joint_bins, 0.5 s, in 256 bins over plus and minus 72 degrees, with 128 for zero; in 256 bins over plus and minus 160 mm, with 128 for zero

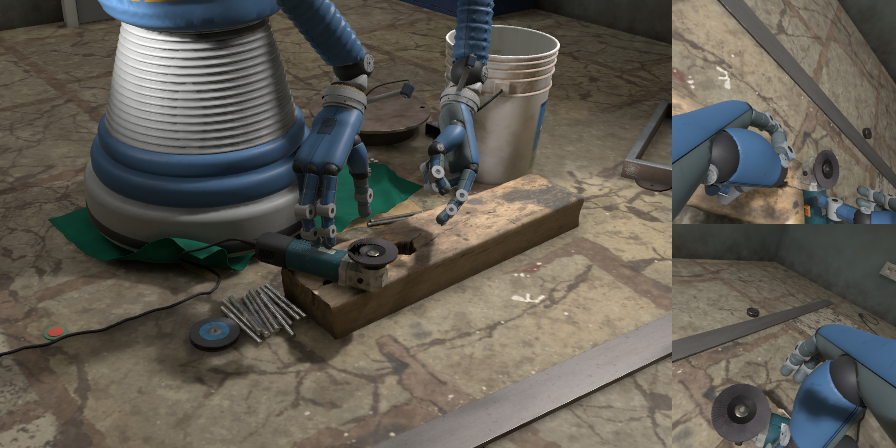R joints 65 -14 39 60 64 75 -6, 581 -13 228, 19 4 -98, 33 -94 3, 127, tips 26 -2 198, 41 150 199, 11 153 200, -18 64 106. L joints 57 37 48 66 -124 26 130, 556 195 243, -8 -95 -31, -72 -16 67, 0, tips 56 -124 151, 50 -175 194, 10 -65 103, -18 -60 95. Torso joints 21. Camera 1627 -858 976, -68 54 -49, 61 79 1

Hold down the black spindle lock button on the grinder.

128 126 125 113 129 112 79 197 128 130 128 128 126 128 129 127 128 128 128 128 128 128 128 128 128 128 128 0 127 128 128 128 128 128 128 128 128 128 128 128 128
